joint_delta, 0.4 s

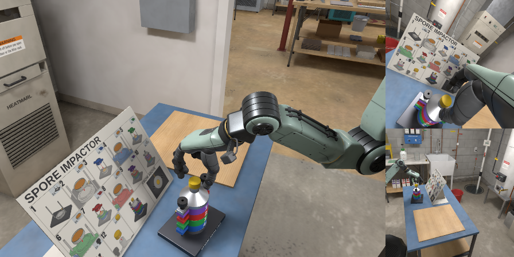R joints -76 2 119 -26 -92 41, 267 439 1006, 1 4 -100, 88 47 3, 54, tips 20 21 149, 30 93 150, 8 95 149, -13 49 76. Torso joints 778. Base. Camera -191 699 1520, 72 -39 -57, -46 -89 3

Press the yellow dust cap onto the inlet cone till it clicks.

R562509565530453422517t500491500i500508500m500506500r500500503
